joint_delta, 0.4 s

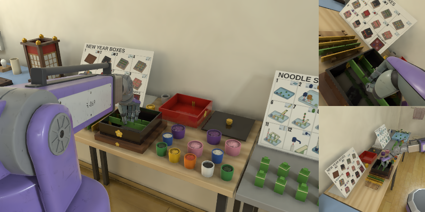R joints -19 74 80 3 -39 -1, 653 229 74, -4 3 -100, 95 32 -3, 0, tips 15 40 122, 20 55 121, 5 51 123, -12 47 119, -28 50 106. Torso joints 691. Base. Camera -119 -336 619, 79 42 -45, 47 -88 0

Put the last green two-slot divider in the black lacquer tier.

R499486506495509503501t498522489i500488496m500493496r500498499l500500500
